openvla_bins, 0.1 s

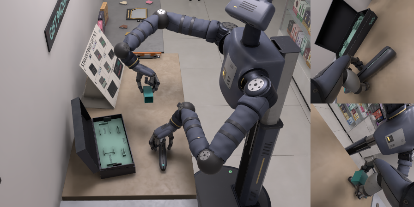R -36 -64 1688, 4 94 34, 99 -9 11, 35, tips 15 22 124, 24 72 126, 6 72 125, -10 43 56, -22 41 51. L 32 199 1653, 1 90 43, 100 -1 2, 47, tips 15 -16 124, 24 -78 125, 6 -78 125, -10 -40 66, -21 -40 60. Base. Camera 2112, 1 -77 -64

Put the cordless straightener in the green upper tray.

128 128 128 128 128 128 55 128 128 128 128 128 128 128 128 128 128 128 128 128 128 128 128 128 128 128 128 128 77 128 122 128 128 134 128 128 134 128 128 128 128 128 128 128 128 128 128
